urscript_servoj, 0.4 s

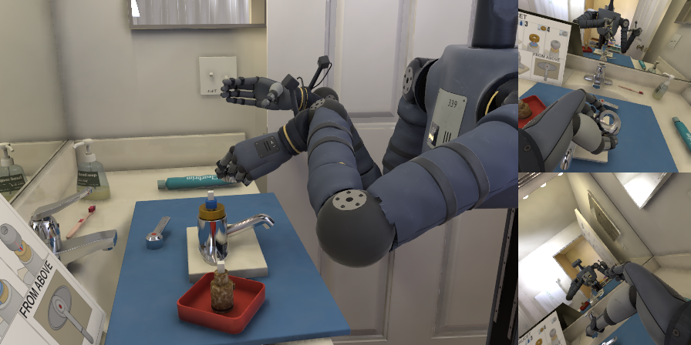R joints 6 14 19 141 43 -53 63, 494 -227 290, 62 78 -5, 75 -58 31, 96, tips 15 -12 123, 21 106 124, 4 106 125, -13 107 122, -28 104 102. L joints 70 24 -76 124 21 -91 135, 518 -43 163, 37 -64 -67, -86 -51 1, 33, tips 15 -13 124, 14 -78 125, 6 -45 63, -10 -42 56, -22 -41 51. Torso joints 623. Base. Camera 493 870 453, -2 -95 -31, -100 3 -1
servoj([0.1098, 0.2491, 0.3246, 2.4581, 0.7592, -0.9233, 1.1070]) # right
rq_move(0) # right
set_thumb([0.015, -0.012, 0.123]) # right
set_index([0.021, 0.106, 0.124]) # right
set_middle([0.004, 0.106, 0.125]) # right
set_ring([-0.013, 0.107, 0.122]) # right
set_little([-0.028, 0.104, 0.102]) # right
servoj([1.2182, 0.4123, -1.3259, 2.1600, 0.3609, -1.5922, 2.3602]) # left
rq_move(167) # left
set_thumb([0.015, -0.013, 0.124]) # left
set_index([0.014, -0.078, 0.125]) # left
set_middle([0.006, -0.045, 0.063]) # left
set_ring([-0.010, -0.042, 0.056]) # left
set_little([-0.022, -0.041, 0.051]) # left
set_torso([0.623])
set_base([0.000, 0.000, 0.0000])

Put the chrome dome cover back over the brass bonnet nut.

servoj([0.1096, 0.2501, 0.3267, 2.4579, 0.7611, -0.9237, 1.1075]) # right
servoj([1.2176, 0.6028, -1.2572, 2.1430, 0.4414, -1.4452, 2.2716]) # left
rq_move(207) # left
set_thumb([0.017, -0.037, 0.120]) # left
set_index([0.017, -0.054, 0.120]) # left
set_ring([-0.010, -0.043, 0.056]) # left
set_little([-0.021, -0.041, 0.051]) # left
